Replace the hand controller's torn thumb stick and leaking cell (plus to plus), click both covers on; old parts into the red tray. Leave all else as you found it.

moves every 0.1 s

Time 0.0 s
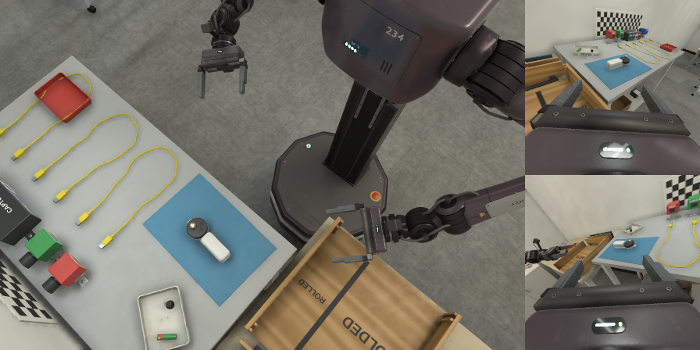C568 R476749408497515401406533508110e469664488 L545760314404527494493495600110e671695334

R501499501 L501499500
B503497497
L501500501 B510490489
B519481478
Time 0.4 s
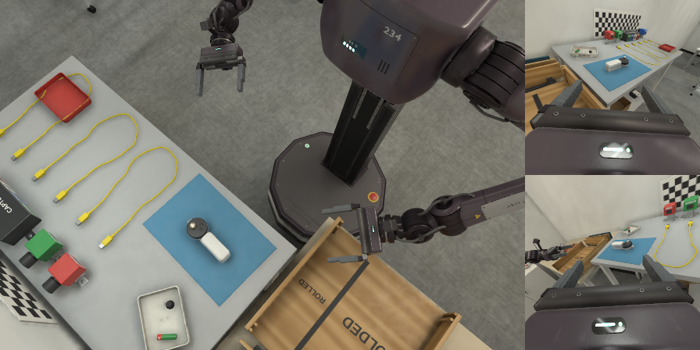C568 R475748410495515401406533509110e468664490 L542760314404527495494495600110e668695332

R496502500 B527472468
B534464460
B539458455
B541455451
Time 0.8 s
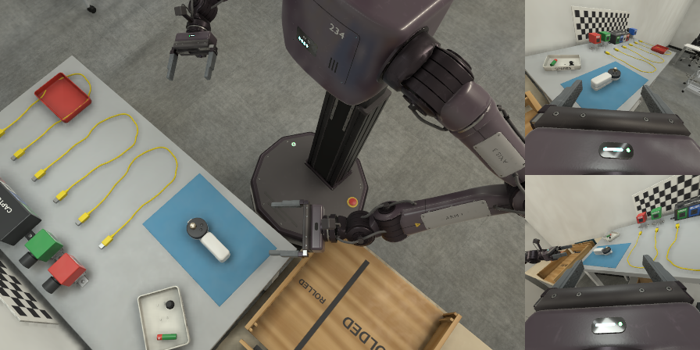C568 R449749424482515403408534522110e457664502 L503761320404527509508495600110e636696322

B540456451
B538458453
B535462458
B530469465
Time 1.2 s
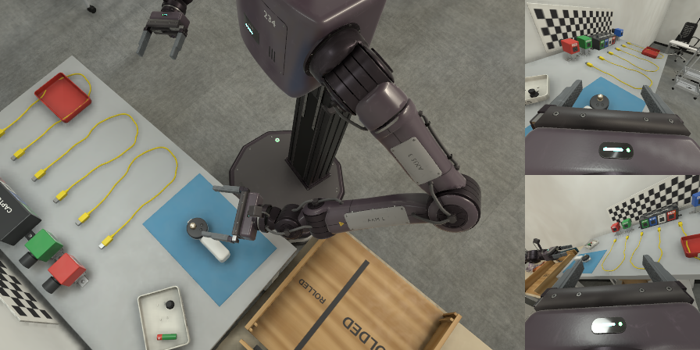C568 R426749442469515406412534535110e445664519 L466761332406528522521496598110e597695315

B522477474
B514486484
B505495494
hold
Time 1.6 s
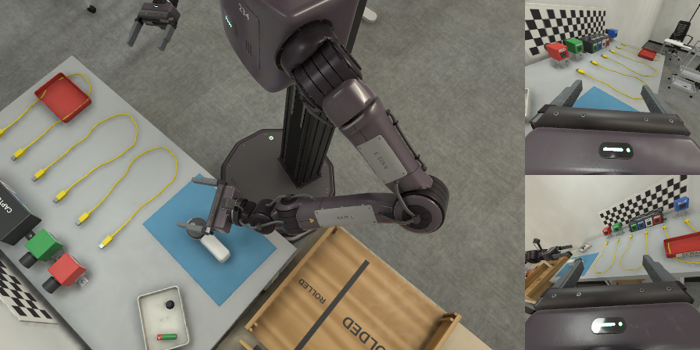C568 R420749448465515408414534538110e441664526 L454761336407528526526495597110e581695314

hold
hold
hold
hold
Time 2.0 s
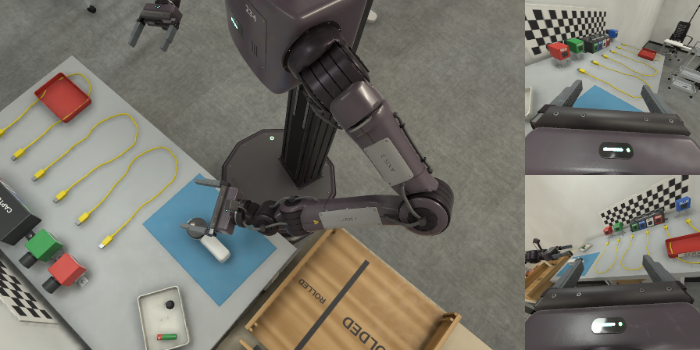C568 R421749448465515408414533538110e441664526 L456761336407527526525495597110e582696314

hold
hold
hold
hold
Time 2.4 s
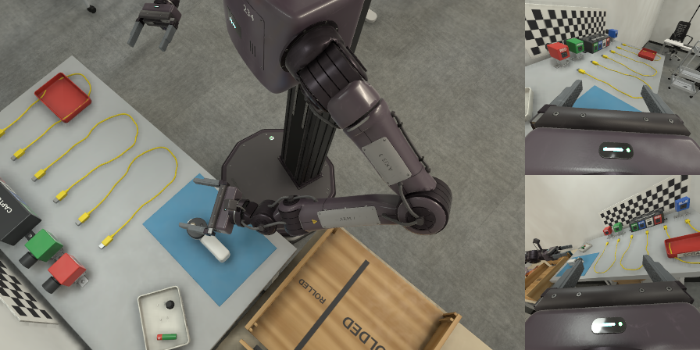C568 R421749448465515408414533538110e441664526 L456760336407527526525495597110e582695314

hold
L500500501
L499500502500501500500
L499500504500503500500
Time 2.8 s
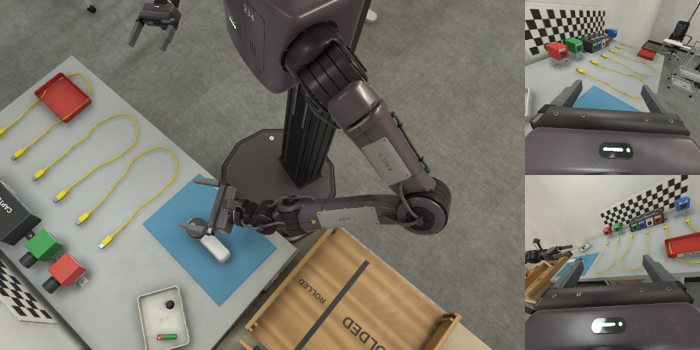C568 R421749448465515408414534538110e441664526 L455761336408528526526495596110e581696314

L498500506499504500500e494499494
L497500507499505499500e492499492
L497501508499506499500e491499491
L498502509498508499500e490498490
